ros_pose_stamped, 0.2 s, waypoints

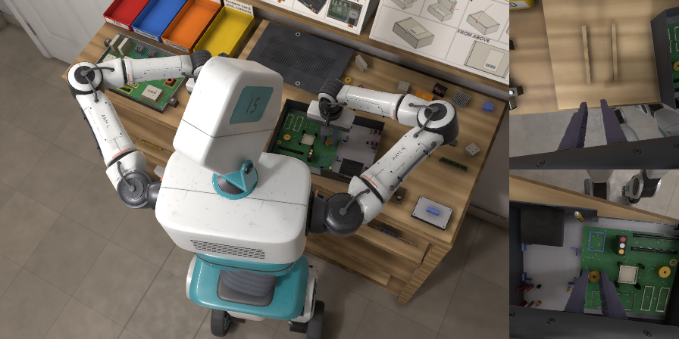R 414 -180 40, 0 0 -100, 22 98 0, 21. L 421 169 107, -1 0 -100, -25 -97 0, 26. Base. Camera -377 -226 1448, 42 17 -89, 17 -98 -10
right_pose: {position: {x: 0.4143, y: -0.1801, z: 0.0398}, orientation: {x: -0.109, y: -0.994, z: 0.002, w: 0.002}}
right_gripper: {position: 0.0210}
left_pose: {position: {x: 0.4213, y: 0.1694, z: 0.1072}, orientation: {x: 0.992, y: -0.127, z: -0.003, w: 0.000}}
left_gripper: {position: 0.0258}
base: {forward: 0.0000, left: 0.0000, turn_left: 0.000}

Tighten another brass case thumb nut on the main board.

right_pose: {position: {x: 0.4139, y: -0.1786, z: 0.0399}, orientation: {x: -0.330, y: -0.944, z: 0.002, w: 0.002}}
right_gripper: {position: 0.0160}
left_pose: {position: {x: 0.4209, y: 0.1695, z: 0.1070}, orientation: {x: 0.992, y: -0.127, z: -0.003, w: 0.000}}
